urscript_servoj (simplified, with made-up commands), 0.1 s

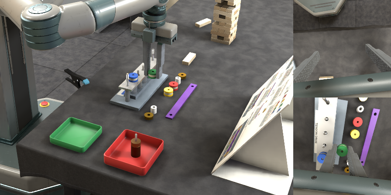R joints 91 44 -86 103 -89 94 -26, 609 -245 89, 1 0 -100, 100 -9 1, 29. L joints 97 38 -80 128 -77 98 -89, 455 147 151, 0 0 -100, 0 100 0, 128. Torso joints 538. Camera 1017 -1491 843, -27 79 -54, 94 34 2
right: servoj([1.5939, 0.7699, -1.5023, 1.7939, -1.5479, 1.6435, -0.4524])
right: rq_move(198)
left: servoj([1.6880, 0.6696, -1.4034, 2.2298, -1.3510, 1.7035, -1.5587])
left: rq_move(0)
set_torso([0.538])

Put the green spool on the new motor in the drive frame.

right: servoj([1.6321, 0.8098, -1.4935, 1.9273, -1.4917, 1.6694, -0.3544])
right: rq_move(255)
left: servoj([1.6861, 0.6697, -1.4047, 2.2301, -1.3539, 1.7027, -1.5589])
set_torso([0.539])
